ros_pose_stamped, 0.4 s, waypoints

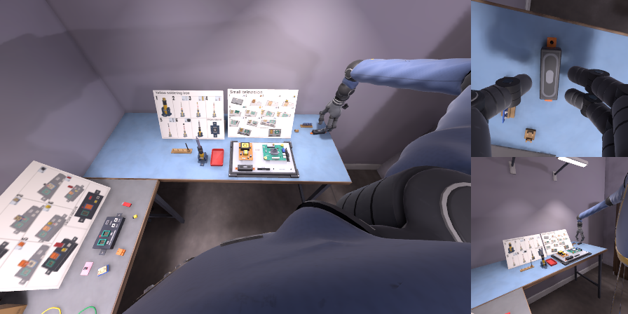R 622 -859 848, 2 0 -100, -97 26 -2, 42, tips 0 -33 176, 15 31 178, -15 31 178. Base. Head -22 54. Camera 123 -38 1572, 54 -21 -81, -37 -93 -1
pose: {position: {x: 0.6225, y: -0.8593, z: 0.8475}, orientation: {x: -0.608, y: 0.794, z: -0.006, w: 0.010}}
gripper: {position: 0.0417}
thumb: {thumb_x: 0.0000, thumb_y: -0.0331, thumb_z: 0.1764}
index: {index_x: 0.0152, index_y: 0.0312, index_z: 0.1780}
middle: {middle_x: -0.0152, middle_y: 0.0310, middle_z: 0.1778}
base: {forward: 0.0000, left: 0.0000, turn_left: 0.000}
head: {pan: -0.384, tilt: 0.944}

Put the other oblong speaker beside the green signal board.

pose: {position: {x: 0.6207, y: -0.8562, z: 0.8031}, orientation: {x: -0.614, y: 0.789, z: -0.006, w: 0.009}}
gripper: {position: 0.0415}
thumb: {thumb_x: 0.0000, thumb_y: -0.0327, thumb_z: 0.1765}
index: {index_x: 0.0152, index_y: 0.0314, index_z: 0.1780}
middle: {middle_x: -0.0152, middle_y: 0.0312, middle_z: 0.1779}
